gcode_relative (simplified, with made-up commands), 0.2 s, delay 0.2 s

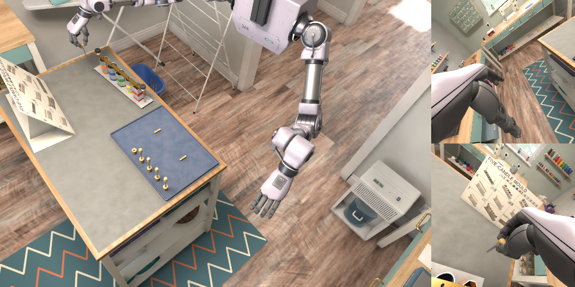R 490 -699 245, -1 2 -100, 98 -18 -2, 7, tips 14 36 124, 21 59 126, 5 59 125, -12 43 56, -28 40 51. L 593 425 293, 0 0 -100, -100 0 0, 96, tips 15 12 123, 26 -105 124, 5 -106 125, -16 -106 122, -40 -102 103. Base. Camera 1129 526 1292, -49 -30 -82, -63 77 9

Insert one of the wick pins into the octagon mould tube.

T1 G91 G1 X0.0 Y0.0 Z0.0 A0.0 B0.0 C0.0 S0.0
M100 (base) -40.9 -3.0 0.1
